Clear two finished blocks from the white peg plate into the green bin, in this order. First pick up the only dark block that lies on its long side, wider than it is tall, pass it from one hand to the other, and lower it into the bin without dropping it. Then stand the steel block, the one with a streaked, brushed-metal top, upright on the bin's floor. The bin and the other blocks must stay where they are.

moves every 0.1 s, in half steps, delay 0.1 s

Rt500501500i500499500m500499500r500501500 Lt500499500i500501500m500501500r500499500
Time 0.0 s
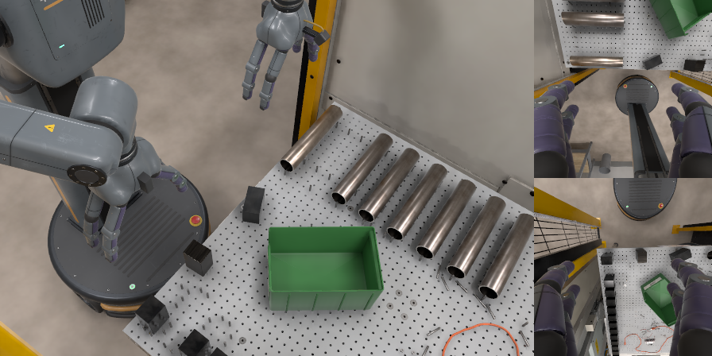C556 R448699365500600500560500580151t522413676i522587676m478587676r478413676e348599359 L512695448500600500440500420151t522588676i522412676m478412676r478588676e497605550

R495500503498502500500t500509500i500491500m500491500r500509500 L496494501498498501500t500491500i500509500m500509500r500491500
R486504505496506499500t500512500i500488500m500488500r500512500 L491484504495496503500t500488500i500512500m500512500r500488500
R469508511492512500500t500511500i500489500m500489500r500511500 L483470510493492504500t500489500i500511500m500511500r500489500
R451510517490518500500t500508499i500490499m500490499r500510499 L474454516488488507500t500492500i500511500m500511500r500489500
R436510518490522498500t500505500i500489500m500489500r500511500 L466446521483484510500t500495500i500511500m500511500r500489500
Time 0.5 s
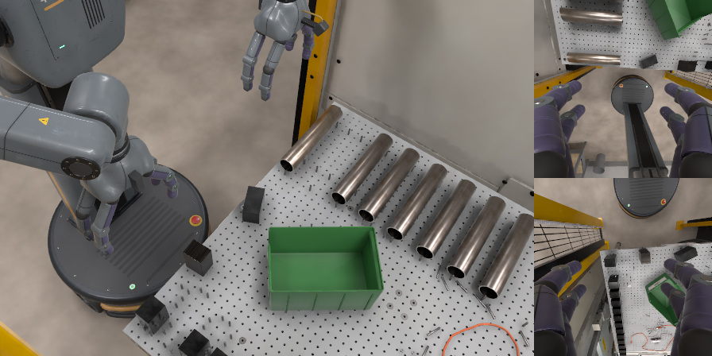C556 R444701366500600496566503575130t522425676i522575676m478575676r478425676e345599360 L510690449497600495444494418131t522575676i522425676m478425676r478575676e495606554

R425510515493526496500t500505500i500489500m500489500r500511500e421522514 L466444523482482514500t500495500i500511500m500511500r500489500
R421510512495526497500t500506500i500488500m500488500r500512500e410540507 L470448522482482514500t500494500i500511500m500511500r500489500
R433510507501524496500t500508500i500489500m500489500r500511500 L475454519485484511500t500493500i500511500m500511500r500489500
R444508501509520496500t500508500i500489500m500489500r500511500 L479462518488484509500t500492500i500511500m500511500r500489500
R450508503511518496500t500508500i500488500m500488500r500512500e436528526 L481464520489484510500t500492500i500512500m500512500r500488500
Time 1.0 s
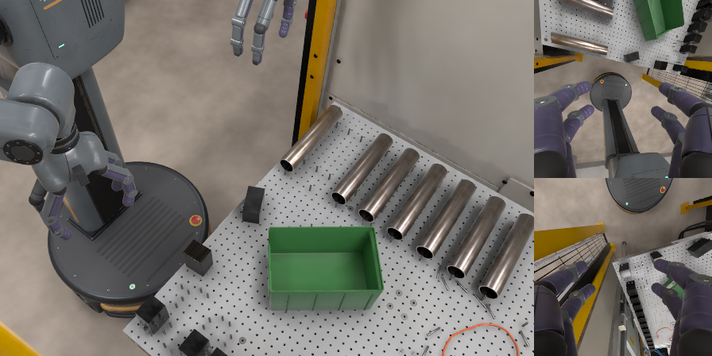C556 R425703369504600493581501558103t522435676i522558676m478558676r478442676e323606364 L501675454490597477459474412104t522565676i522442676m478442676r478558676e491619572

R451512507517520498500t500509500i500488500m500488500r500512500e442518536 L478462526487480511500t500491500i500511500m500511500r500489500
R454516514523524497500t500509500i500495500m500495500r500505500e444520536 L476462533484474515500t500491500i500505500m500505500r500495500
R463528524526522494500t500509500i500496500m500496500r500504500e453520532 L476470531484474515500t500491500i500504500m500504500r500496500
R472540530527520492500t500509500i500498500m500498500r500502500 L482482524487474513500t500491500
R481558539527516492500t500501500i500496500m500496500r500504500 L486498517487474513500t500501500i500504500m500504500r500496500
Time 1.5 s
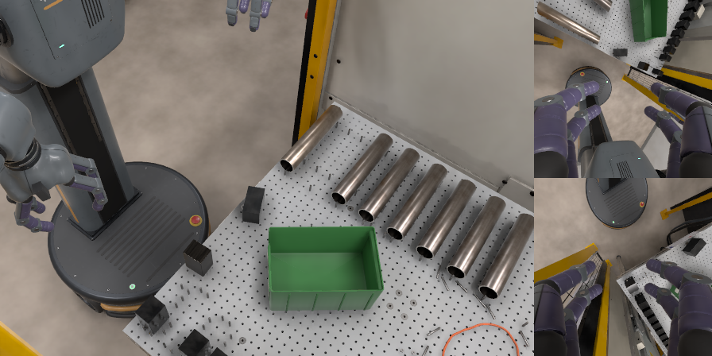C556 R413709374510599511591486539079t522449676i522546676m478546676r478454676e306614372 L495666461486590459483457411080t522552676i522453676m478453676r478547676e490645583

R491578547527514492500t500508499i500484498m500484498r500516498 L489510514486472515500t500493499i500515498m500515498r500485498e497630493
R497588555527510492500t500504500i500499500m500499500r500501500 L494522509488472518500t500496500i500501500m500501500r500499500e485620494
R498588559523508491500i500503500m500503500r500497500 L497532505488474518500t500489498i500511498m500511498r500489498e476616488
R500586560521506491500 L496538499485476519500t500499500i500493501m500493501r500507501e464612485
R500586560519506490500 L499542494485476521500e451604490
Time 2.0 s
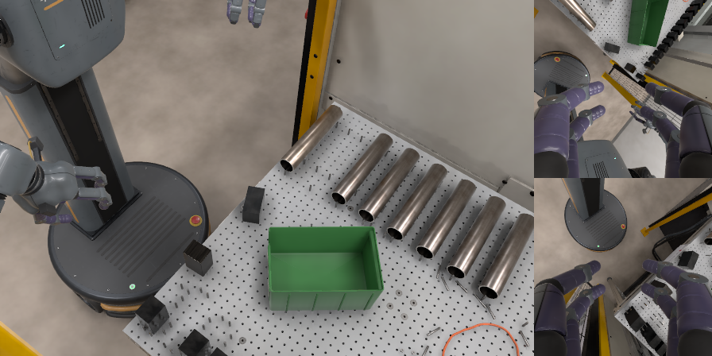C556 R411731389520592533593471524067t522456676i522542676m478542676r478458676e304619370 L492670463485581443514444418061t522543675i522462675m478462675r478538675e488682581

R502586560519506490500 L503544488485476521500i500492501m500492501r500508501
R506584561519506488500 L504546482485478521500
R514582563520506484500 L508548475486480523500t500501500
R520580562523506483500 L511548470486480525500
R529576558525508481500 L517546465485482527500
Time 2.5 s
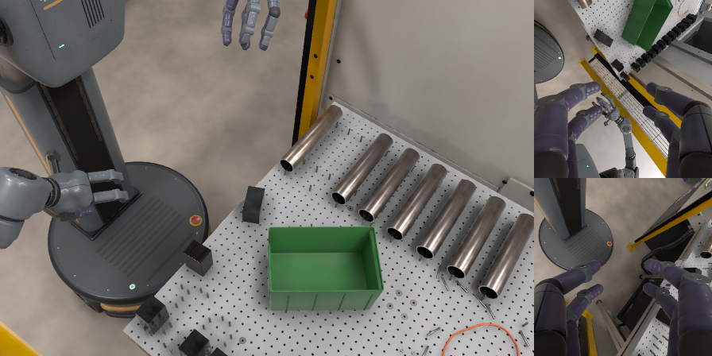C556 R414754407533580550589457512070t522456676i522544676m478544676r478455676e308636358 L494683457483567428543439433071t522545676i522455676m478455676r478545676e473707578

R543568551526508477500 L518546459487484528500
R558556541524508475500 L521544456489484528500
R569542531522510474500 L528542453489484530500
R577528522521514474500 L530538450488486532500
R583518515519518474500 L533536446490488533500
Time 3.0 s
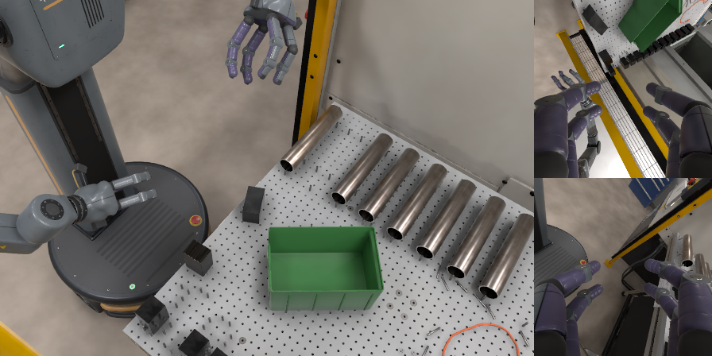C556 R429770420552557564578438492070t522456676i522544676m478544676r478455676e313666352 L500694445478552417568448449072t522546676i522455676m478455676r478545676e464716575

R581510513512522476500 L533530446491490531500
R575500514505526481500 L532524450494492527500
R574492516499528485500 L532520452496492526500
R579484521494530492500 L537518447495492530500
R583476524488534499500 L543518440494494534500
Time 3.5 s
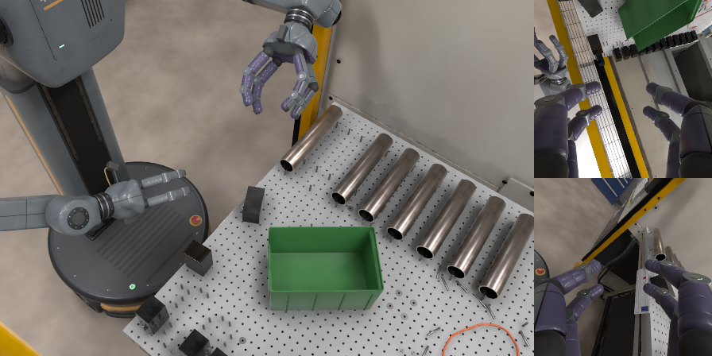C556 R451771426573541555562427472070t522456676i522545676m478545676r478455676e316688357 L509702430471539412585467458072t522546676i522455676m478455676r478545676e469720566

R583468522484536507500 L548518437496496534500e532522434
R582462517483534512500e521594558 L552514438498496534500e531520429
R581456515484530517500e551592545 L553510441500496535500e533512430
R577454514484528523500e580588533 L555508443502498535500e535506428
R573452513483524527500 L560504448504498536500
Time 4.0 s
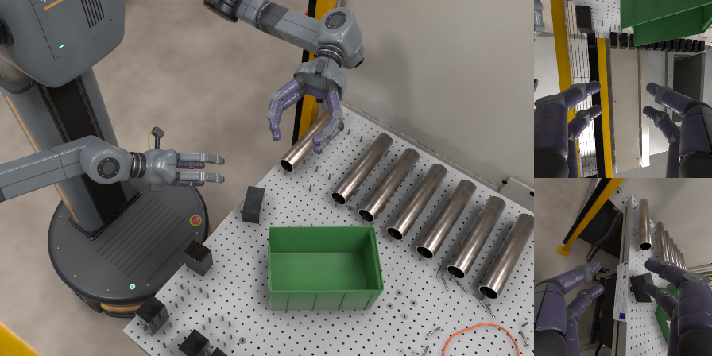C556 R473762431580555525560429464070t522456676i522545676m478545676r478455676e321712370 L522705413463526411592497461072t522546676i522455676m478455676r478545676e479725548

R563456511487518530500 L562500453504500534500
R550462504490512535500 L560498465506500528500
R538468497489506537500 L551496475507500522500
R529474482491502537500 L537494484507500516500
R522482468493498537500 L523496491504498509500
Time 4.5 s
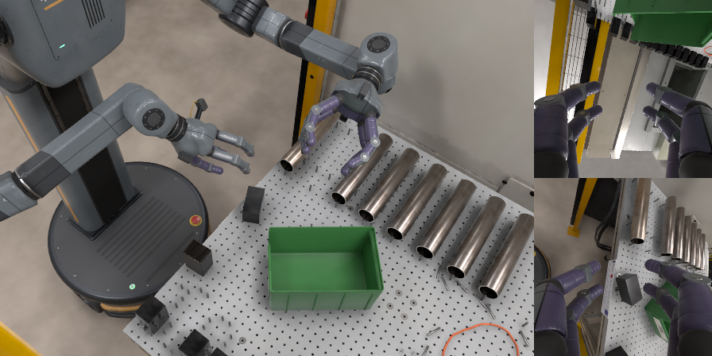C556 R487753432562578509575445464070t522456676i522545676m478545676r478455676e352729376 L538705403455518412588525460072t522546676i522455676m478455676r478545676e490722531

R521494456493494537500 L509498496501498504500
R522504450494490535500
R527510449494490535500
R531512454494490535500
R535510463494490535500
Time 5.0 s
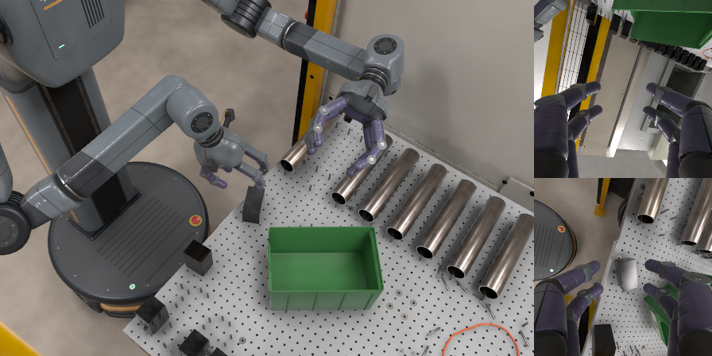C556 R493754420531595506592471474070t522456676i522545676m478545676r478455676e376727374 L540705402455517412588528461072t522546676i522455676m478455676r478545676e492720528

R534506471492492535500
R525504481493492531500e578470502
R515502489494494523500e560464491
R508500492496496516500e542468489
R505500495498498510500e527476492
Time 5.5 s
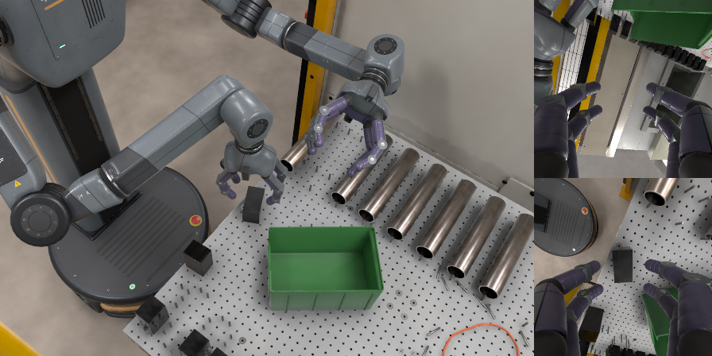C556 R499756414503600501598497482070t522456676i522545676m478545676r478455676e398719374 L540705403455517412588528461072t522546676i522455676m478455676r478545676e492721528

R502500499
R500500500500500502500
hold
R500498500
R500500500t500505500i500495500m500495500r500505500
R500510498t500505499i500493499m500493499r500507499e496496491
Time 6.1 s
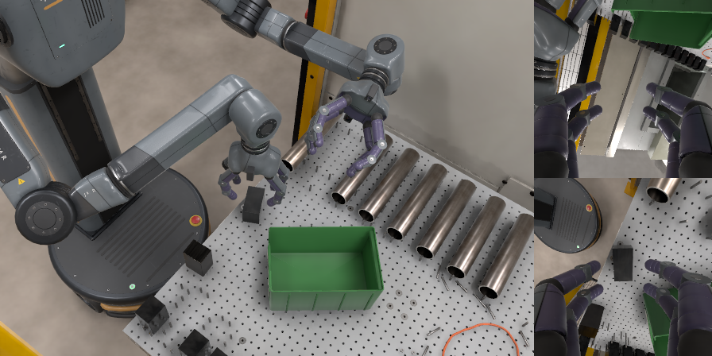C556 R499756413499600500598501483070t522456676i522545676m478545676r478455676e402716374 L540705403455517412588528461072t522546676i522455676m478455676r478545676e492720528

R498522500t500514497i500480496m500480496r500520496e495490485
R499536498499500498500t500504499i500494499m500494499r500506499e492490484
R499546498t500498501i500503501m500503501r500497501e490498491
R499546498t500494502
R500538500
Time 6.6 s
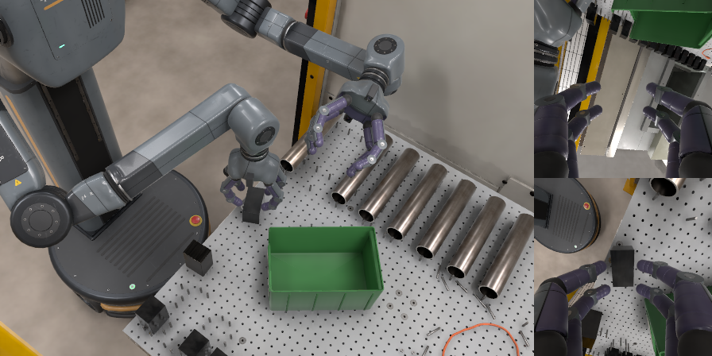C556 R499763413500600499598500483050t522464675i522534674m478534674r478466674e401715371 L540705402455517412588528461072t522546676i522455676m478455676r478545676e492720528

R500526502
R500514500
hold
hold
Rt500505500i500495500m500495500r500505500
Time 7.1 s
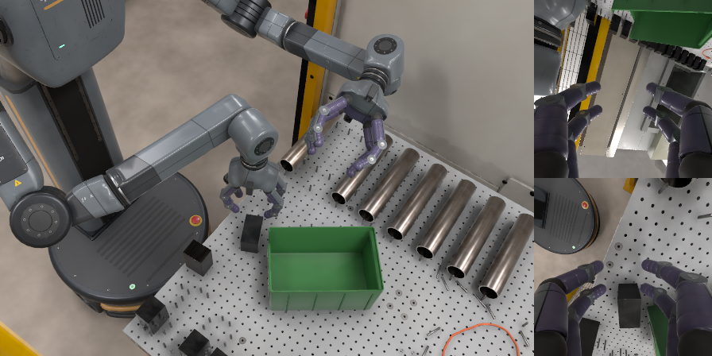C556 R499770413500600500598499483060t522460676i522539676m478539676r478461676e400716372 L540705403455517412588528461072t522546676i522455676m478455676r478545676e492721528

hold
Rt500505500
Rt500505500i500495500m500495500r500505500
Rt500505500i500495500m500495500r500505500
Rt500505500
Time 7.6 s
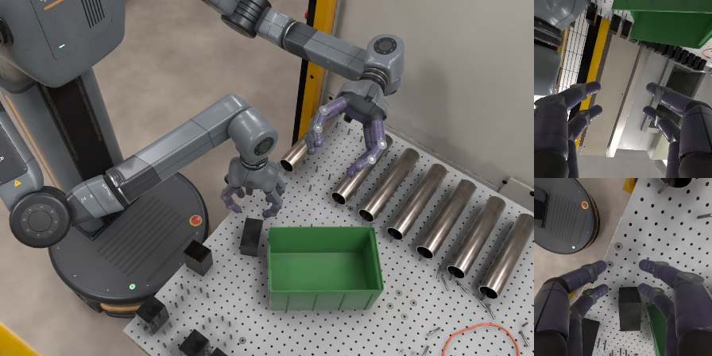C556 R499770413501600500598499483049t522466676i522534676m478534676r478466676e400716371 L540705403455517412588528461072t522546676i522455676m478455676r478545676e492721528

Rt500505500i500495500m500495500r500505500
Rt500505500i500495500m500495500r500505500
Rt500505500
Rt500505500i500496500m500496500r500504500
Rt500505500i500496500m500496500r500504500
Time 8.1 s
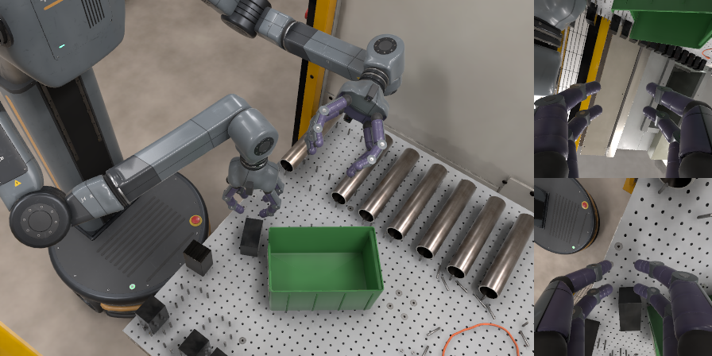C556 R499770413501600500598499483033t522474676i522527676m478527676r478473676e400716371 L540705402455517412588528461072t522546676i522455676m478455676r478545676e492721528

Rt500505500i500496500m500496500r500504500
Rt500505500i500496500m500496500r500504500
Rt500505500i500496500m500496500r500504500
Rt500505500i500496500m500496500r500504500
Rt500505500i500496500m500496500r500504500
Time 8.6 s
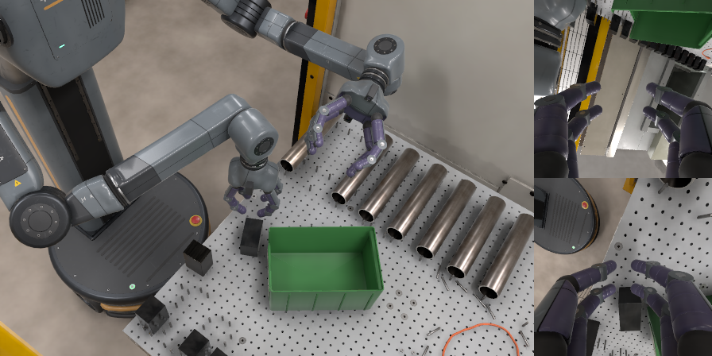C556 R499770413501600500598499483020t522482676i522522676m478522676r478478676e400716371 L540705402455517412588528461072t522546676i522455676m478455676r478545676e492721528

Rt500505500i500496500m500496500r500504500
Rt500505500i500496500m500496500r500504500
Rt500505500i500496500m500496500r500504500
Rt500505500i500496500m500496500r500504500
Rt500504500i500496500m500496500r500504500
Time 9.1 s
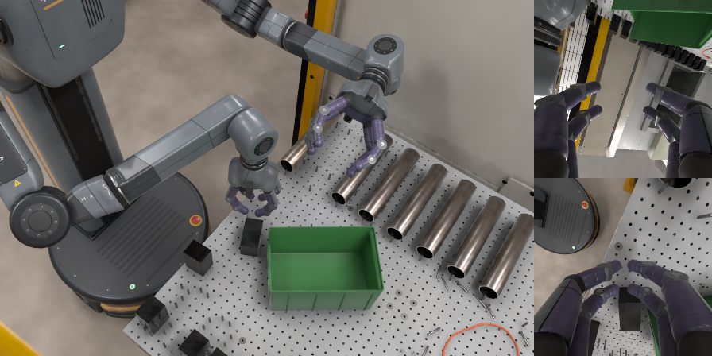C556 R499770413501600500598499483007t522490676i522516676m478516676r478484676e400716371 L540705402455517412588528461072t522546676i522455676m478455676r478545676e492721528

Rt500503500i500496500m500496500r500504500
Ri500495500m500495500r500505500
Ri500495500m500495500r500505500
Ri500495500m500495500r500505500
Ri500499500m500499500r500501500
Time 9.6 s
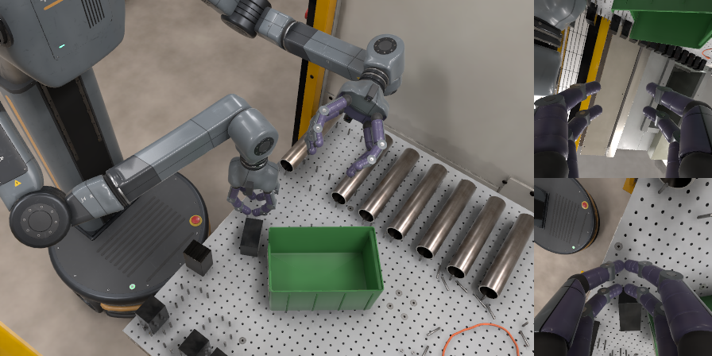C556 R499770413501600500598499483000t522494676i522511676m478510676r478490676e400716371 L540705402455517412588528461072t522546676i522455676m478455676r478545676e492721528

Rt500504498i500495498m500496498r500504498
hold
R504500499t500498499i500500498m500502499r500498499
R509500498501500502500t500488500i500509499m500511500r500489500
R511500498t500483500i500514500m500516501r500484501
R511498496t500485500i500514501m500514501r500486501
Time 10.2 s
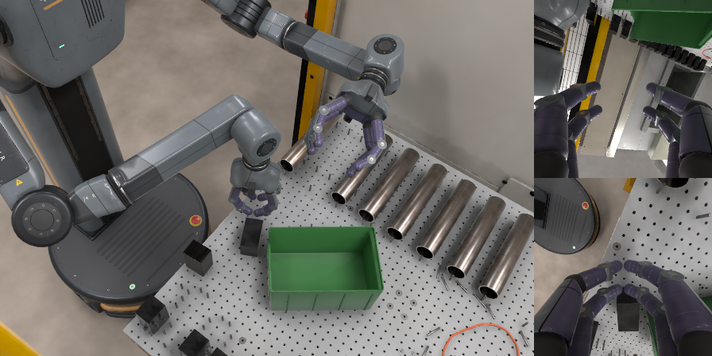C556 R500770413500600500598500483007t522487676i522513675m478513675r478487675e401716372 L540705402455517412588528461072t522546676i522455676m478455676r478545676e492721528

R507500496
R504500499
Rt500491500i500509500m500509500r500491500
Rt500487500i500513500m500513500r500487500
Rt500488500m500512500r500488500
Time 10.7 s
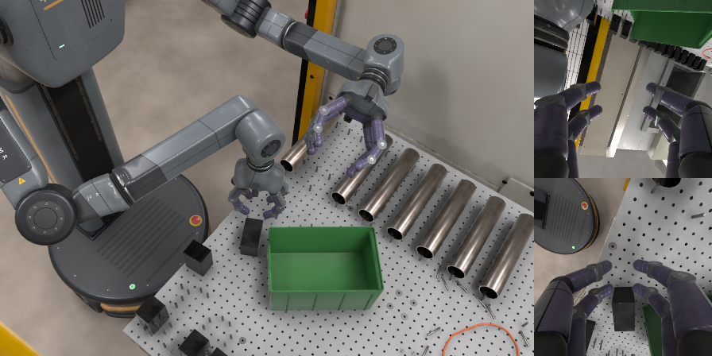C556 R502770412499600500598501483037t522472676i522528676m478528676r478472676e402715373 L540705402455517412588528461072t522546676i522455676m478455676r478545676e492721528

R500500500
hold
R500500498
R498500491496500501500
R496500483489500502500
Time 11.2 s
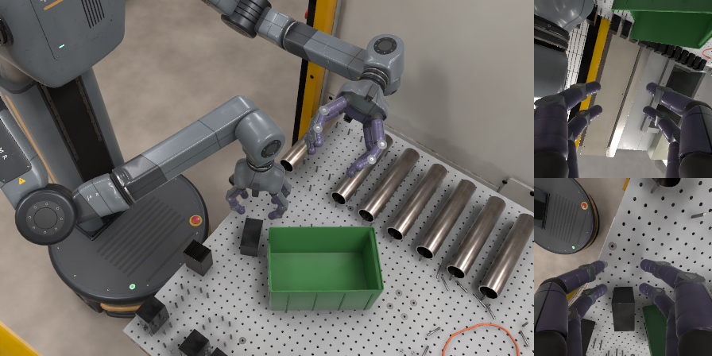C556 R502770412499600500598501483056t522462676i522537676m478537676r478463676e402715373 L540705402455517412588528461072t522546676i522455676m478455676r478545676e492721528

R494502472481500502500
R493502461474500504500
R492502455472500506500
R492504457474500506500
R492504463481500504500
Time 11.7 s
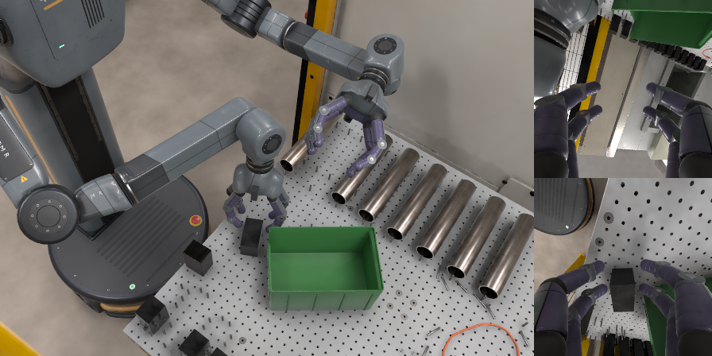C556 R500770401496598479598500483056t522462676i522537676m478537676r478463676e404713371 L540705403455517412588528461072t522546676i522455676m478455676r478545676e492721528

R494500472485500503500
R494500482
R496500491496500501500
hold
R500500498
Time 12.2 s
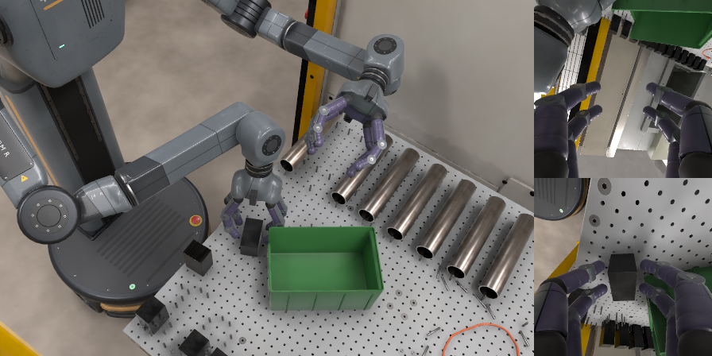C556 R499771395495595470598500483056t522462676i522537676m478537676r478463676e404711370 L540705402455517412588528461072t522546676i522455676m478455676r478545676e492721528

hold
hold
Rt500505500i500495500m500495500r500505500
hold
Ri500495500m500495500r500505500
Rt500505500i500495500m500495500r500505500
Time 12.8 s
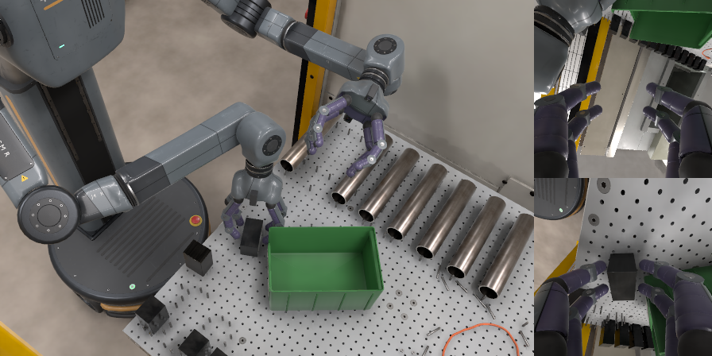C556 R499771395495595470598500483049t522466676i522534676m478534676r478466676e405711370 L540705402455517412588528461072t522546676i522455676m478455676r478545676e492721528

Ri500495500m500495500r500505500
Rt500504500i500495500m500495500r500505500
Rt500499500i500495500m500495500r500506500
Rt500505499i500491498m500491498r500509498
Rt500516495i500477492m500477492r500523492
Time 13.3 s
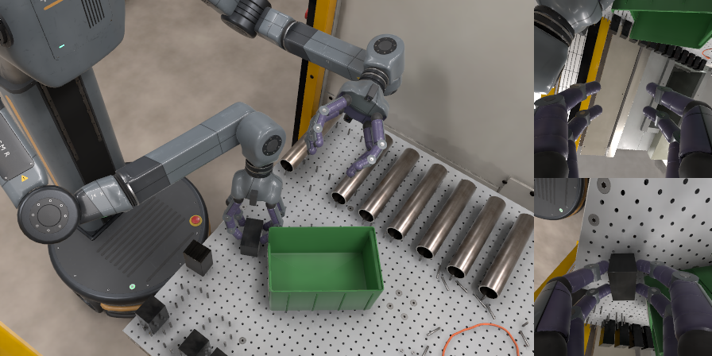C556 R499771395495595470598500483040t522470676i522529676m478529676r478471676e405711370 L540705403455517412588528461072t522546676i522455676m478455676r478545676e492721528

Rt500526490i500465484m500464484r500536484
Rt500527489i500462482m500462482r500539482
Ri500463483
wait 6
R499490504
R499482506
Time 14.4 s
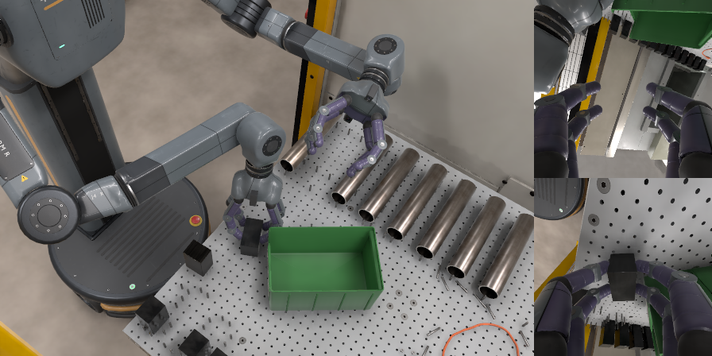C556 R499771395495595470598500483035t522472675i522527675m478527675r478473676e405711370 L540705402455517412588528461072t522546676i522455676m478455676r478545676e492721528

R498472508
R499462512502500499500e506490493
R501452515509500498500e504488491
R501446513513502499500e502480484
R501446513519504496500e500470475
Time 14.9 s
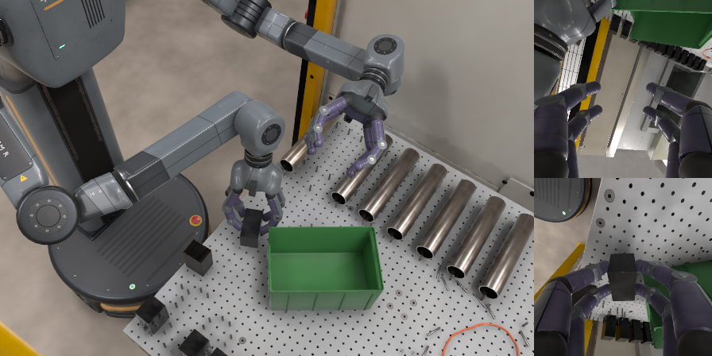C556 R499762398496596473598500483035t522472675i522527675m478527675r478473676e405710369 L540705403455517412588528461072t522546676i522455676m478455676r478545676e492721528

R502446509524506495500e493466468
R503452505530508495500e487470468
R506454501534508494500e481484475
R507460497536508494500e475498484
R505464495536508494500
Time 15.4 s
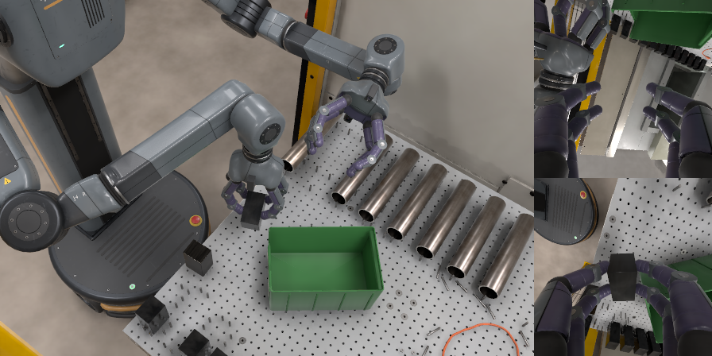C556 R500749401499600497597500477035t522472675i522527675m478527675r478473676e403703361 L540705402455517412588528461072t522546676i522455676m478455676r478545676e492720528

R504468491534508494500
R505470489534508494500
R506472485534508494500
R506472483536508494500
R505474481536510494500
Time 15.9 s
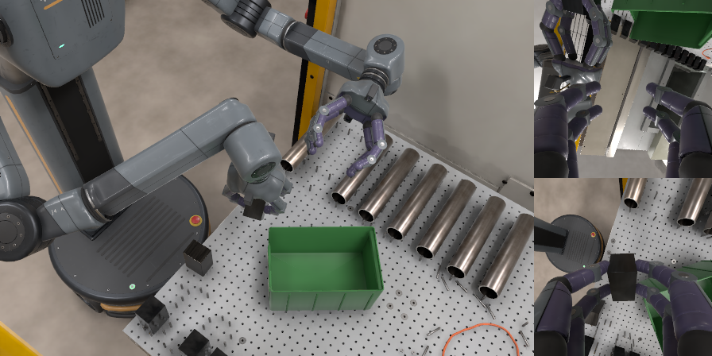C556 R502740400505595530595504470035t522472675i522527675m478527675r478473676e395705359 L540705402455517412588528461072t522546676i522455676m478455676r478545676e492720528

R505476479534510494500
R506476477534508494500
R506476473534508494500
R506476473534510494500
R506476473534510494500 L498502501i500501500m500501500r500499500
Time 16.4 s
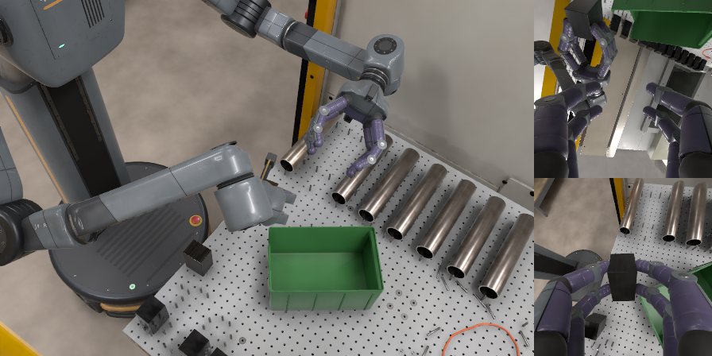C556 R504733394514579559593510465035t522472675i522527675m478527675r478473676e390708359 L540705402455517412588528461072t522546676i522455676m478455676r478545676e492720528

R507474471534508494500 L488506499499502498500t500495500i500507499m500507499r500493499
R507472469534508494500 L476510496t500498500i500502500m500502500r500498500
R507472469534508494500 L463518491t500494499i500508499m500508499r500492499
R507472469534510494500 L452522487504500501500t500501500i500498500m500498500r500502500
R510468467535510492500 L446516485
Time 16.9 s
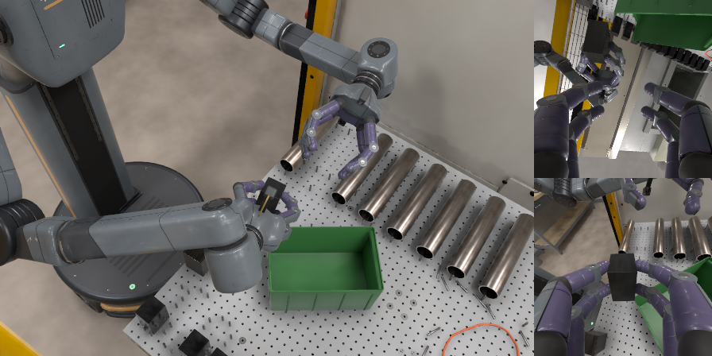C556 R507725387523555580590518461035t522472675i522527675m478527675r478473675e388710360 L535707401455517413588527460064t522542676i522459676m478459676r478541676e490722529

R510464467535508492500 L445510489500500502500e473522510
R510464467534508494500 L456506494e476520507
R509466469532508495500 L472502497
R508470475526508494500 L487500501
R507476481522506495500
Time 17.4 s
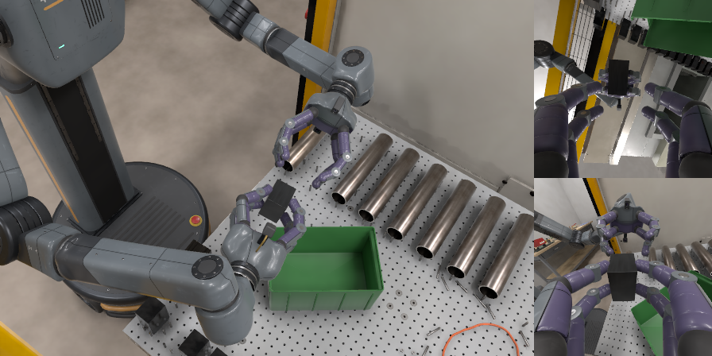C556 R510714378533525591588526461035t522472675i522527675m478527675r478473675e390712362 L523710398455518413587528460067t522543676i522457675m478457675r478543675e484727532

R503482486515504497500
R502488490509502498500
R501494496504502499500
hold
hold
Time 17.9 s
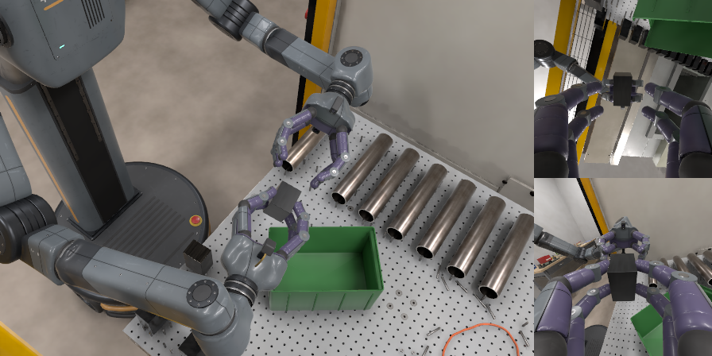C556 R512710375537513592588528461035t522472675i522527675m478527675r478473675e391713363 L522710399455518413587528460067t522543676i522457675m478457675r478543675e484727532

R500498500
L499500498t500497500i500502500m500502500r500498500
L496500493t500494499i500509499m500509499r500491499
L491500486t500497500i500502500m500502500r500498500
L485502476t500493499i500511499m500511499r500489499
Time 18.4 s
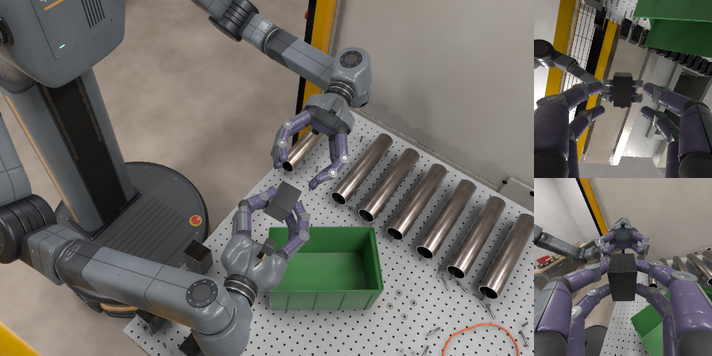C556 R512710375537513592588529461035t522472675i522527675m478527675r478473675e391713363 L522711397454518413587528460059t522540675i522461675m478461675r478539675e484727532

L480504464t500501501i500497501m500497501r500503501
L477504460498498500500
L478504462t500504501
L481504469
L485502476
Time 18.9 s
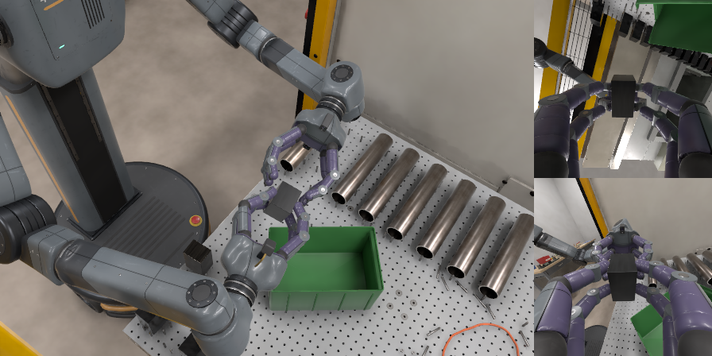C556 R512710375537513592588528461035t522472675i522527675m478527675r478473675e391713363 L516712388455517412588528460061t522540676i522460676m478460676r478540676e483728527

L492504484
L496502491
hold
hold
Lt500495500i500504500m500504500r500496500
Li500505500m500505500r500495500
